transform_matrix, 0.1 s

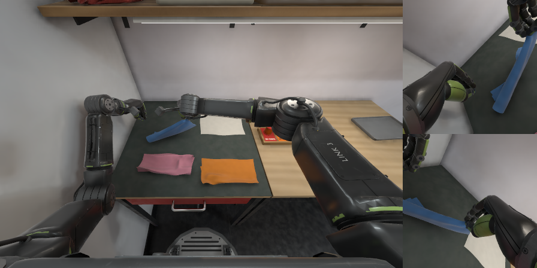R 606 84 957, 18 4 -98, 96 23 19, 0, tips 16 46 121, 21 55 124, 4 55 124, -12 53 121, -27 54 109. L 603 280 957, 17 -4 -98, -95 24 -18, 0, tips 14 -42 124, 21 -53 126, 4 -52 125, -12 -50 122, -28 -52 109. Base. Head 0 49. Camera 103 2 1414, 66 0 -75, 0 -100 0
right matrix: -0.235 0.955 0.181 0.606 0.972 0.231 0.041 0.084 -0.003 0.186 -0.983 0.957; gripper: 0.000; thumb: 0.016 0.046 0.121; index: 0.021 0.055 0.124; middle: 0.004 0.055 0.124; ring: -0.012 0.053 0.121; little: -0.027 0.054 0.109
left matrix: -0.247 -0.954 0.170 0.603 -0.969 0.243 -0.043 0.280 0.000 -0.175 -0.985 0.957; gripper: 0.000; thumb: 0.014 -0.042 0.124; index: 0.021 -0.053 0.126; middle: 0.004 -0.052 0.125; ring: -0.012 -0.050 0.122; little: -0.028 -0.052 0.109
base: 0.000 0.000 0.000
head: -0.001 0.850

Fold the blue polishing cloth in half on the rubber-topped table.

right matrix: -0.236 0.954 0.187 0.613 0.972 0.231 0.045 0.084 0.000 0.192 -0.981 0.968; thumb: 0.016 0.051 0.119; index: 0.020 0.051 0.123; middle: 0.004 0.053 0.124
left matrix: -0.247 -0.953 0.174 0.609 -0.969 0.243 -0.044 0.280 -0.001 -0.180 -0.984 0.968; thumb: 0.016 -0.052 0.121; index: 0.020 -0.046 0.123; middle: 0.004 -0.050 0.124; ring: -0.012 -0.051 0.122
